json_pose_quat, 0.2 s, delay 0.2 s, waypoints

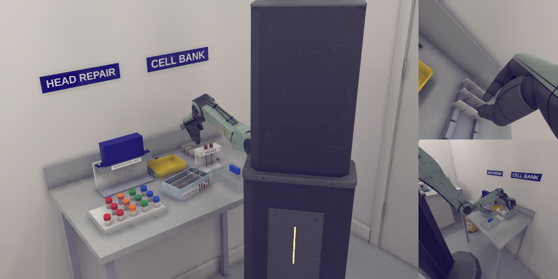R 574 457 77, 28 -8 -96, 72 67 16, 0, tips 20 42 149, 21 70 150, 8 52 90, -13 48 79. Base. Camera -1081 -27 821, 89 23 -40, 23 -97 -4
{"arm": {"position": [0.574, 0.457, 0.077], "rotation": [0.148, 0.403, 0.903, 0.020], "gripper": 0.000, "thumb": [0.020, 0.042, 0.149], "index": [0.021, 0.070, 0.150], "middle": [0.008, 0.052, 0.090], "ring": [-0.013, 0.048, 0.079]}, "base": [0.000, 0.000, 0.000]}

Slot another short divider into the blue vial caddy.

{"arm": {"position": [0.581, 0.449, 0.063], "rotation": [0.153, 0.421, 0.894, 0.015], "ring": [-0.013, 0.049, 0.079]}}
